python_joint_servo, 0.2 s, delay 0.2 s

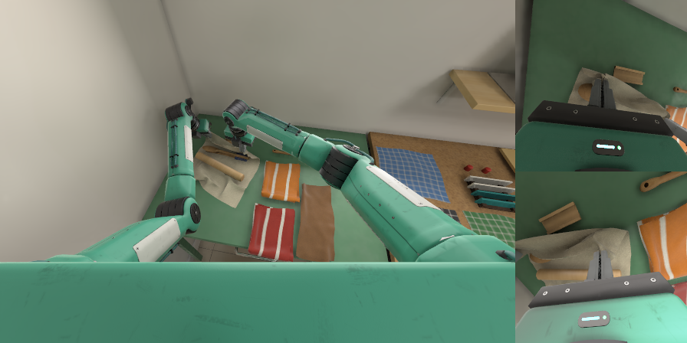R joints 61 -1 -71 58 47 -86 77, 683 64 873, 14 -3 -99, -38 -92 -3, 2. L joints 38 -5 14 66 7 -82 -17, 779 226 857, 39 -27 -88, -17 -96 21, 3. Torso joints 725. Base. Head 0 55. Camera 129 1 1505, 57 0 -82, 0 -100 0
right.servo_j([1.058, -0.022, -1.233, 1.017, 0.827, -1.507, 1.347])
right.gripper.move(0.002)
left.servo_j([0.668, -0.090, 0.238, 1.149, 0.122, -1.425, -0.301])
left.gripper.move(0.003)
torso.move(0.725)
base.move(0.000, 0.000, 0.000)
head.move(0.000, 0.961)

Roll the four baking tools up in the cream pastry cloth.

right.servo_j([1.068, 0.034, -1.248, 1.044, 0.789, -1.462, 1.277])
right.gripper.move(0.004)
left.servo_j([0.687, -0.082, 0.241, 1.106, 0.129, -1.397, -0.309])
left.gripper.move(0.005)
